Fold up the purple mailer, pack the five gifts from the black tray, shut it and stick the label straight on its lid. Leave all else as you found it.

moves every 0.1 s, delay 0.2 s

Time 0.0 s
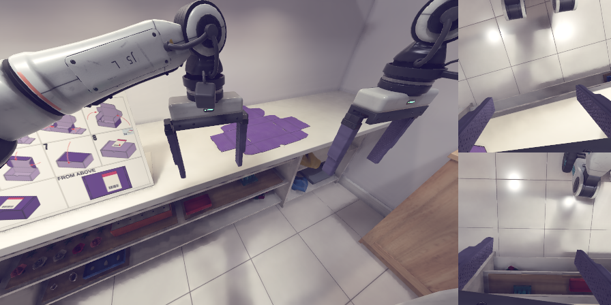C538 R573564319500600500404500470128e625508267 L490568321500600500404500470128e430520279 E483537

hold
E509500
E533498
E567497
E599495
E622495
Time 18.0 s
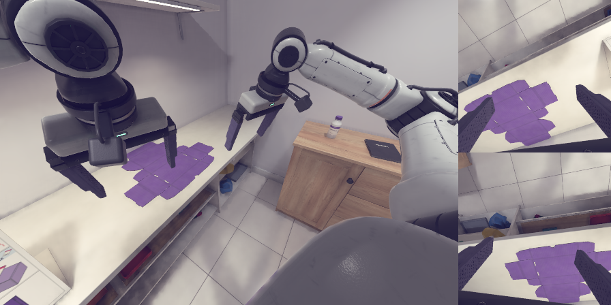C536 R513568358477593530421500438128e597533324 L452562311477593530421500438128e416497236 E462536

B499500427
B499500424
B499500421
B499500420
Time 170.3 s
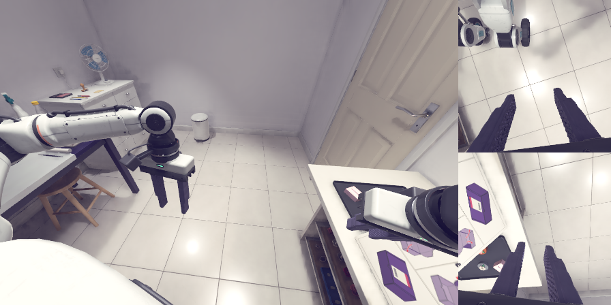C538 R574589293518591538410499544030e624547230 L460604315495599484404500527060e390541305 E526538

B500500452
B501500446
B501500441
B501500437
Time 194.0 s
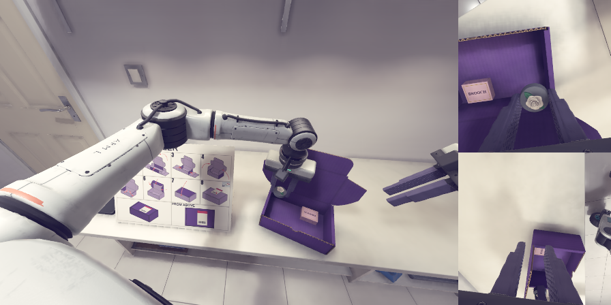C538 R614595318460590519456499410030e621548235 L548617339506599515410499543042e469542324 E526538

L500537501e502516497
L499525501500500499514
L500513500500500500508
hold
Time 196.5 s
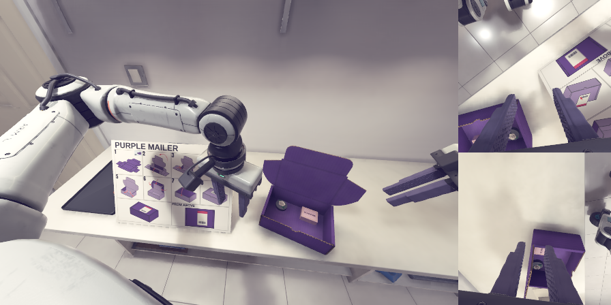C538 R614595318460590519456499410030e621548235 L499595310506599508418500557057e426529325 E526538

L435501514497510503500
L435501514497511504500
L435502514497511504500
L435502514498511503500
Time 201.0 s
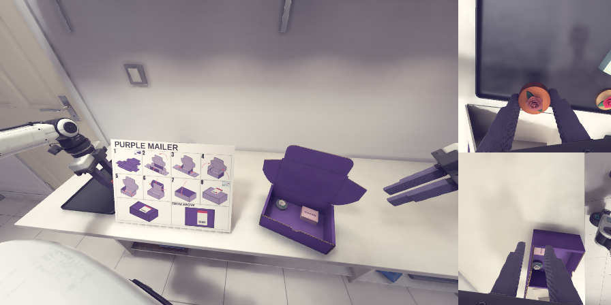C538 R614594318460590519456499410030e621548235 L384626356517599504479500598046e373542280 E526538

L500489494
L499469484500498501500
L498461468499496502500e489507464
L497469450498494503500
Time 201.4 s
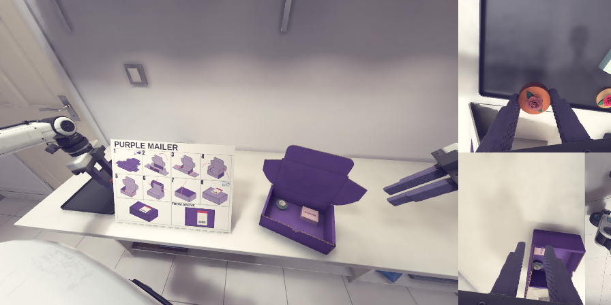C538 R614594318460590519456499410030e621548234 L384622353516599504479500598046e372542278 E526538

L500477443498493504500
L505479445498493504500
L522479458497493503500e498504468
L544480475497492502500e500501495
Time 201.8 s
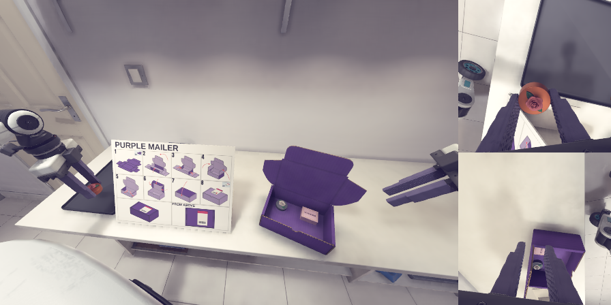C538 R614595318460590519456499410030e621548235 L384609333510599505469498595046e367545258 E526538

L558480487497492501500e500497514
L563480490498493501500e501495525
L563480490498493501500e503495535
L563480490498492501500e506493544
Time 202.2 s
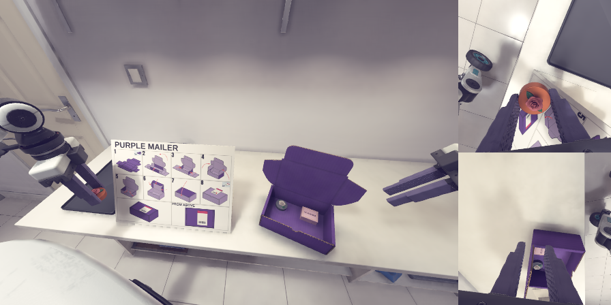C538 R614595318460590519456499410030e621548235 L403600322506600503458499591046e367546252 E526538

L563480490498492501500e511491552
L563479490498492501500
L564482490498492500500
L565488491499492499500
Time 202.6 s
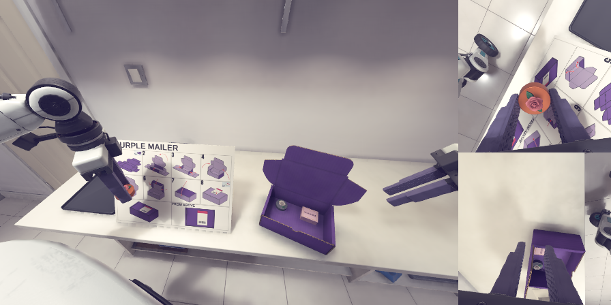C538 R614595318460590519456499410030e621548235 L431591318502600503447499585046e369543271 E526538

L566495491500491498500
L567501491500491498500e544483554
L567503491501491497500e552485550
L567503492502490497500e556488545
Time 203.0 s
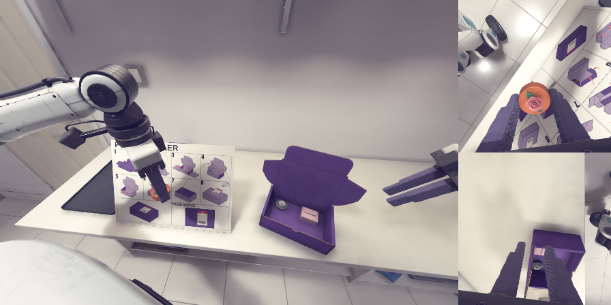C538 R614595318460590519456499410030e621548235 L459587315502600503436499577046e383537298 E526538

L567505491501490497500e561490539
L568505491501491497500e565490532
L564508498502492497500e563493523
L558515510502492497500e552501516
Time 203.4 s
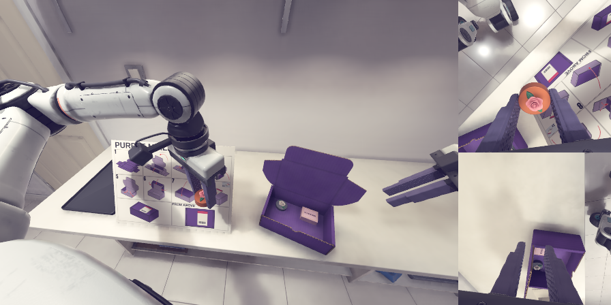C538 R614595318460590519456499410030e621548234 L488588311503600506426499567046e408530318 E526538

L552523521502493496500e544508510
L547530532503494496500
L544533538503495497500
L543533540503495497500
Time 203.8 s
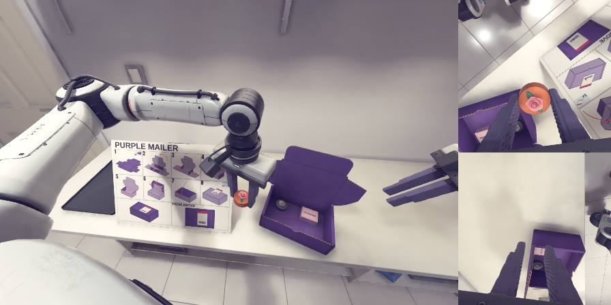C538 R614595318460590519456499410030e621548235 L512596318506599509419499558046e433530326 E526538

L545531532503495497500
L549526517503497498500e545512497
L554521501e552508493
L559516486502499499500e555507487
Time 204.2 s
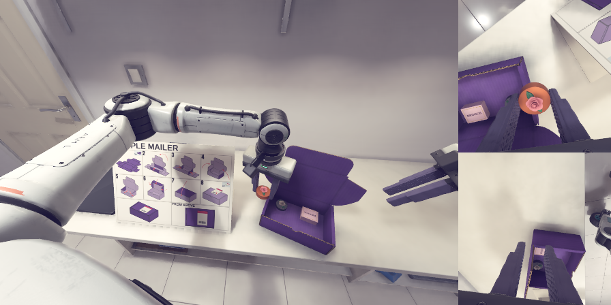C538 R614595318461590519456499410030e621548234 L532609333508599513414500552046e449538327 E526538

L553517480
L541525483
L525534489
L511542495
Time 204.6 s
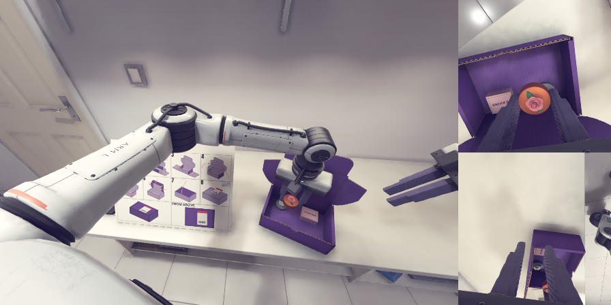C538 R614595318460590519456499410030e621548235 L554617328508599515414499550046e472541322 E526538

L503541498
L500532499
L500519500500500499515
L500508499500500500508e500500499
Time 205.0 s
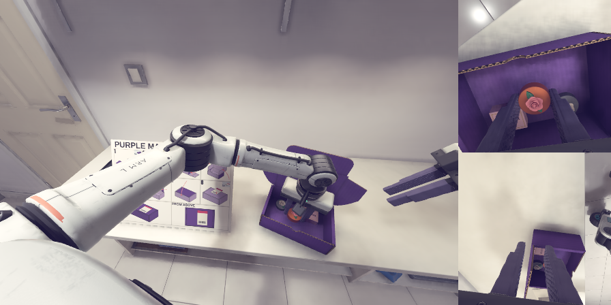C538 R614595318460590519456499410030e621548234 L559634326508599515414500550046e480551318 E526538

hold
hold
hold
hold
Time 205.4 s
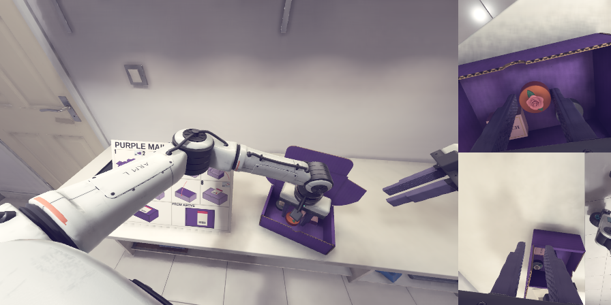C538 R614595318460590519456499410030e621548235 L559638326509598515414500551054e480553318 E526538

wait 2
L500483501
L500465501
L496452501
L488449505500500500495
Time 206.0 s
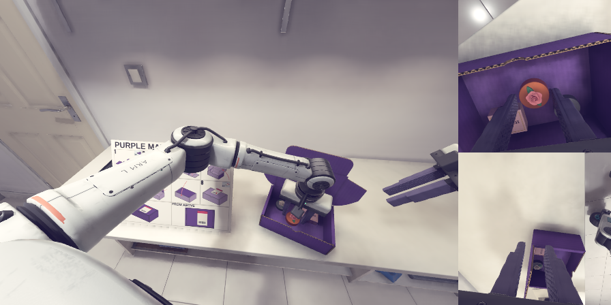C538 R614595318460590519456499410030e621548234 L559632326509598515414500550054e480552318 E526538

L467463514e465477516
L448481520e448485519
L440488518e441492516
Re500499500 L442488509e443491510
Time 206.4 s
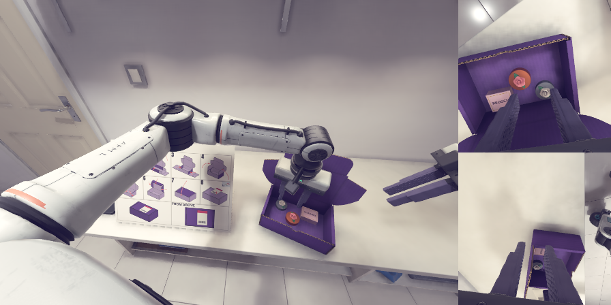C538 R614595318460590519456499410030e621548235 L548614330509598516414500550049e471541323 E526538

L448485486499500501500e451490504
Re500500501 L453481464e460489500
L455479454499499502500e464488499
L455479454e468488497
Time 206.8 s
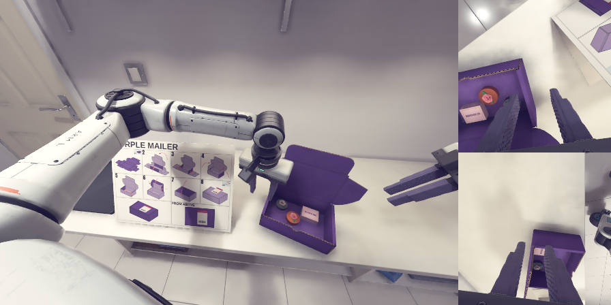C538 R614594318460590519456499410030e621547235 L524606328510598515414500551049e446536328 E526538

L452484461497499502500e465491494
L450487471496499502500
L443493490495499503500
L437498508493498504500
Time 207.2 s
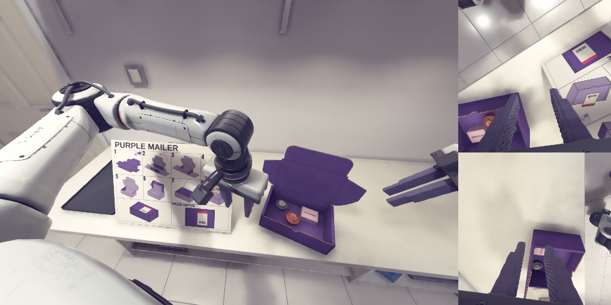C538 R614595318460590519456499410030e621548235 L504599310509599514413501549049e429532326 E526538

L434501515492498505500
L434502516493499505500
L434501516493499505500
L434501516493498505500
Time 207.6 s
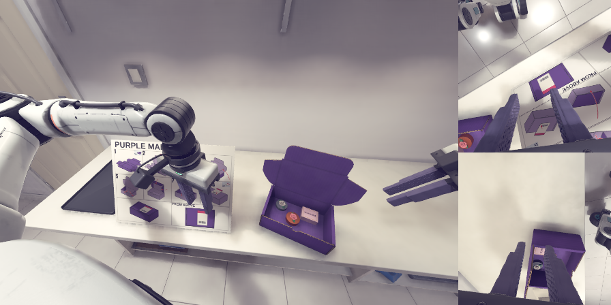C538 R614595318460590519456499410030e621548234 L477597313504600505412501547049e402534315 E526538

L434503515495498504500
L433504512
L433505509502499500500
Re500499500 L433507506505499499500e470511433
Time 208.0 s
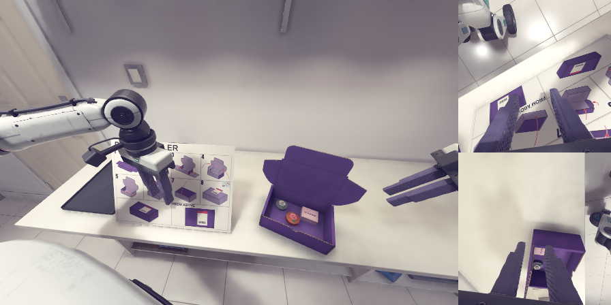C538 R614595318460590519456499410030e621548234 L448598320499600497411501546049e381539295 E526538

L433508505506499498500e478512432
L433508505506498498500e487511437
L432508505506498498500e493509442
L434508505506499498500e498510451
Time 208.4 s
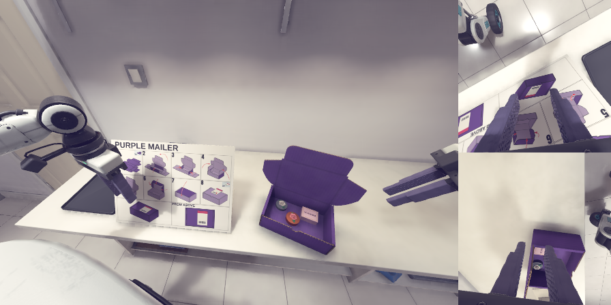C538 R614595318460590519456499410030e621548235 L418601322503600504410501544049e368543267 E526538

L437508508506499499500e501509466
L443508516506499498500
L461509536506499498500
L479510557506499499500
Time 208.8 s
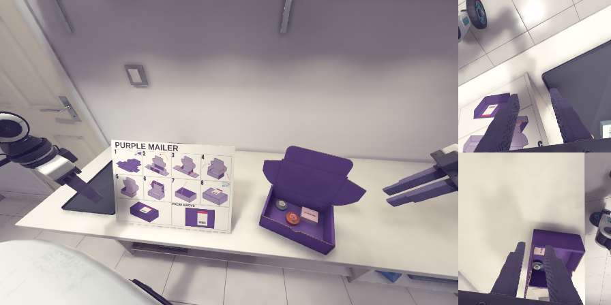C538 R614595318460590519456499410030e621548235 L390605326507599513409501542049e367548246 E526538

L488510567506499499500
L489510567507499499500e505497549
L489510567507499498500
L489510567507499498500
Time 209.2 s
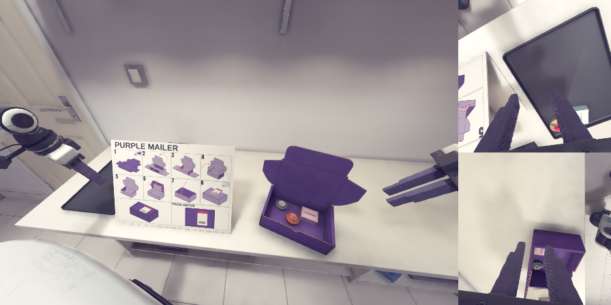C538 R614595318460590519456499410030e621548234 L380609349511597521409501542049e367546257 E526538

L490510566506499499500
L491511563506499499500
L492520553506499499500
L493530540505499500500
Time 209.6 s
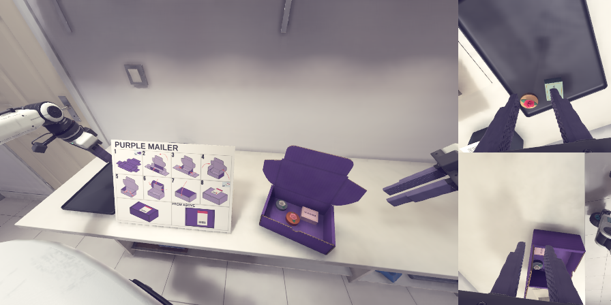C538 R614595318460590519456499410030e621548234 L375613378514595529409501541049e373542281 E526538

L496523524
hold
hold
L500500501501500500500
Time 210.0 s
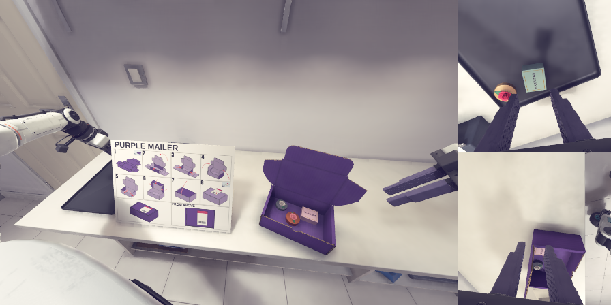C538 R614595318460590519456499410030e621548234 L372622392515593533409500540049e384542299 E526538

hold
hold
L501518500
L501535500
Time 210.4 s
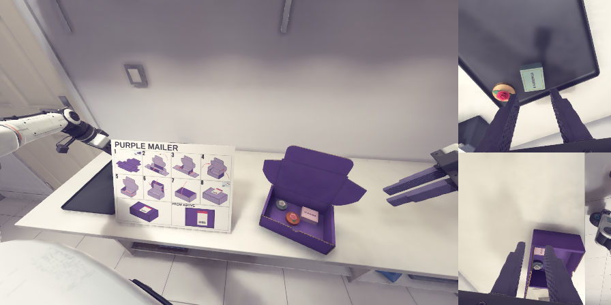C538 R614595318460590519456499410030e621548234 L372622392515593534408500540049e384542299 E526538

L499535501
L499526501
L500513500
hold
